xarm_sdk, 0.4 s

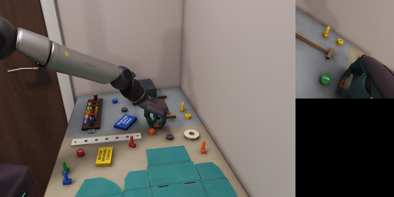R 506 408 15, 0 6 -100, 98 20 1, 8, tips 15 30 125, 15 62 126, 7 44 65, -10 41 58, -21 40 53. Base. Camera 605 -289 483, -16 88 -45, 99 17 -3
arm.set_servo_cartesian([505.8, 408.2, 14.9, 179.5, -3.3, 101.5])
arm.set_gripper_position(73)
arm.move_thumb(15.0, 29.7, 124.6)
arm.move_index(15.2, 62.5, 125.6)
arm.move_middle(6.6, 43.5, 65.4)
arm.move_ring(-9.6, 41.2, 58.5)
arm.move_little(-21.5, 40.4, 53.4)
base.move(0.0, 0.0, 0.0)

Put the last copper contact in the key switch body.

arm.set_servo_cartesian([520.8, 406.8, 14.8, 179.5, -3.3, 101.5])
arm.set_gripper_position(0)
arm.move_thumb(14.9, 37.3, 122.4)
arm.move_index(16.0, 56.0, 123.9)
arm.move_middle(6.5, 43.5, 65.2)
arm.move_ring(-9.7, 41.3, 58.2)
arm.move_little(-21.3, 40.5, 53.5)
base.move(-0.1, 0.1, 0.0)
